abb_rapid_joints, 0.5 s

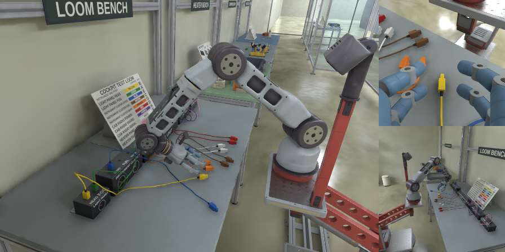R joints -28 48 94 -8 93 -96, 652 160 86, -64 -51 -58, -62 78 0, 42, tips 18 -29 147, 18 29 147, -18 29 146, -18 -29 147. Torso joints 415. Base. Camera 421 1015 679, 27 -86 -44, -94 -33 4
MoveAbsJ [-28.4,47.7,93.9,-8.4,92.9,-96.4], vmax, fine, tool0;
g_MoveTo 41.9;
Set_thumb [18.4,-29.1,146.8];
Set_index [18.4,28.8,146.6];
Set_middle [-18.4,28.7,146.4];
Set_ring [-18.4,-28.9,146.5];
Set_torso [415.1];
Set_base [0.0,0.0,0.0];

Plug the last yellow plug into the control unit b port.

MoveAbsJ [-28.2,47.9,94.8,-8.6,91.7,-96.3], vmax, fine, tool0;
g_MoveTo 39.3;
Set_thumb [18.4,-27.1,146.9];
Set_index [18.4,26.8,146.6];
Set_middle [-18.4,27.7,146.4];
Set_ring [-18.4,-26.9,146.5];
